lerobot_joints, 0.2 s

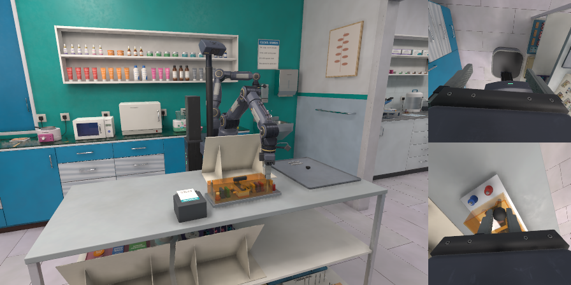R joints 85 37 -8 63 5 59 -71, 64 -757 106, 0 0 -100, -37 -93 0, 27. L joints -19 14 4 87 -19 87 26, 419 151 385, 0 0 -100, 0 -100 0, 110. Torso joints 574. Base. Camera -479 -1739 537, 26 94 -23, 96 -27 -1
{"right_j1.pos": 85.4, "right_j2.pos": 37.3, "right_j3.pos": -7.7, "right_j4.pos": 63.3, "right_j5.pos": 5.5, "right_j6.pos": 59.4, "right_j7.pos": -70.8, "right_grip.pos": 24, "left_j1.pos": -19.3, "left_j2.pos": 14.1, "left_j3.pos": 4.1, "left_j4.pos": 87.1, "left_j5.pos": -19.3, "left_j6.pos": 87.3, "left_j7.pos": 25.7, "left_grip.pos": 100, "t1.pos": 574.4, "forward.pos": 0.0, "left.pos": 0.0, "turn_left.pos": 0.0}

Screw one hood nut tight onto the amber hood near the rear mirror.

{"right_j1.pos": 82.1, "right_j2.pos": 37.7, "right_j3.pos": -13.8, "right_j4.pos": 63.4, "right_j5.pos": 10.0, "right_j6.pos": 59.8, "right_j7.pos": -44.3, "right_grip.pos": 15, "left_j1.pos": -19.3, "left_j2.pos": 14.1, "left_j3.pos": 4.1, "left_j4.pos": 87.1, "left_j5.pos": -19.3, "left_j6.pos": 87.3, "left_j7.pos": 25.7, "left_grip.pos": 100, "t1.pos": 574.4, "forward.pos": -0.2, "left.pos": 0.0, "turn_left.pos": 0.0}
